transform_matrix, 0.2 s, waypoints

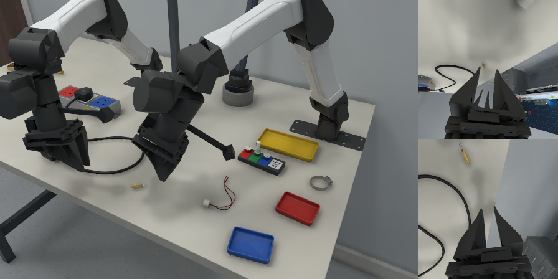R 534 -124 71, 13 20 -97, 91 37 20, 24. L 462 40 61, 21 -45 -87, 95 31 7, 32. Camera 905 382 550, -71 -38 -59, -48 88 0
right matrix: -0.395 0.909 0.133 0.534 0.909 0.367 0.196 -0.124 0.130 0.199 -0.971 0.071; gripper: 0.024
left matrix: -0.237 0.949 0.209 0.462 0.840 0.308 -0.447 0.040 -0.489 0.069 -0.870 0.061; gripper: 0.032

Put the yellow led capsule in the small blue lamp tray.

right matrix: -0.317 0.932 0.178 0.555 0.940 0.284 0.190 -0.166 0.126 0.227 -0.966 0.078
left matrix: -0.331 0.910 0.250 0.468 0.796 0.411 -0.444 0.000 -0.507 0.052 -0.861 0.057
